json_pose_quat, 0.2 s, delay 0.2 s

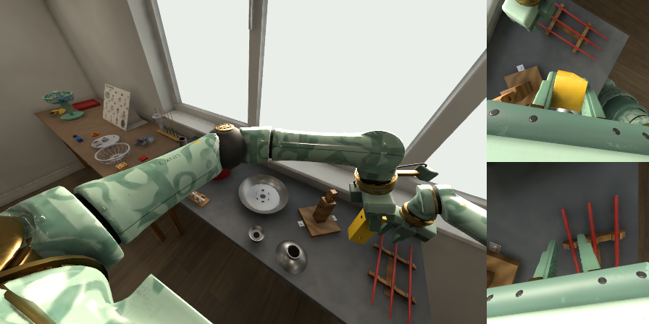R 601 -277 841, 3 0 -100, -20 -98 -1, 30. L 484 -146 1020, 5 -38 -92, -99 -13 0, 35. Base. Camera 137 40 1395, 67 36 -65, 47 -88 0
{"right": {"position": [0.601, -0.277, 0.841], "rotation": [0.003, -0.995, 0.100, -0.015], "gripper": 0.030}, "left": {"position": [0.484, -0.146, 1.020], "rotation": [0.131, 0.736, -0.648, 0.149], "gripper": 0.035}, "base": [0.000, 0.000, 0.000]}

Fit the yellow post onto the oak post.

{"left": {"position": [0.556, -0.108, 1.085], "rotation": [0.098, 0.842, -0.503, 0.166], "gripper": 0.025}}
